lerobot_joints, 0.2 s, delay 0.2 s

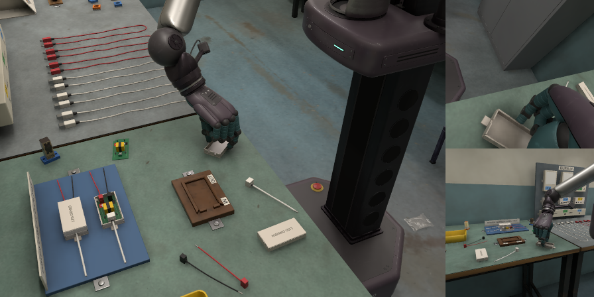R joints 42 79 59 97 -38 59 -104, 428 72 18, 0 0 -100, -64 77 0, 22, tips 15 21 124, 15 72 125, 6 44 71, -10 40 63, -21 39 57. Torso joints 730. Base. Camera 720 787 615, -30 -72 -63, -92 39 0
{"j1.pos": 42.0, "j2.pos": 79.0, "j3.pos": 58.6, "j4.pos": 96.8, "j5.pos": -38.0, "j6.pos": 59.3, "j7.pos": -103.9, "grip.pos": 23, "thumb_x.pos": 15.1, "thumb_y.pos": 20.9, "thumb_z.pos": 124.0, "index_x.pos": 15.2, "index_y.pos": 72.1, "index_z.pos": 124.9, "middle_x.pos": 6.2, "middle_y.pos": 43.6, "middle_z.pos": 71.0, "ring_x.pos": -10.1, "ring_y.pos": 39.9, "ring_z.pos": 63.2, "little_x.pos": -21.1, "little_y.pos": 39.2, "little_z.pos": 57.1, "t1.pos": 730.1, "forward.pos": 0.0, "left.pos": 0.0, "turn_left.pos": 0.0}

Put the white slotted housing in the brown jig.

{"j1.pos": 43.5, "j2.pos": 75.6, "j3.pos": 60.9, "j4.pos": 98.5, "j5.pos": -34.6, "j6.pos": 58.4, "j7.pos": -99.4, "grip.pos": 7, "thumb_x.pos": 15.3, "thumb_y.pos": 26.0, "thumb_z.pos": 123.4, "index_x.pos": 16.0, "index_y.pos": 66.2, "index_z.pos": 123.9, "middle_x.pos": 6.2, "middle_y.pos": 43.6, "middle_z.pos": 66.9, "ring_x.pos": -10.0, "ring_y.pos": 39.9, "ring_z.pos": 59.2, "little_x.pos": -20.8, "little_y.pos": 40.3, "little_z.pos": 53.4, "t1.pos": 730.1, "forward.pos": -0.1, "left.pos": 0.0, "turn_left.pos": 0.0}
